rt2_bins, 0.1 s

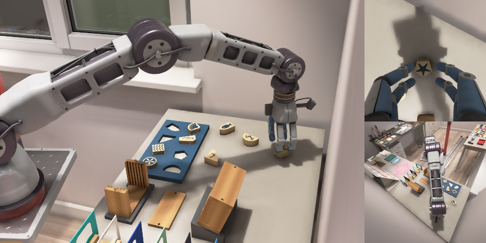R 1004 294 49, 1 0 -100, 18 -98 0, 44, tips 18 -30 147, 18 30 147, -18 30 146, -18 -30 146. Base. Camera 847 -755 785, -11 84 -53, 99 9 -6

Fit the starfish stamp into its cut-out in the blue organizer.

0 129 128 127 128 128 128 168 128 128 128 128 128 128 128 128 128 128 128 128 128 128 128
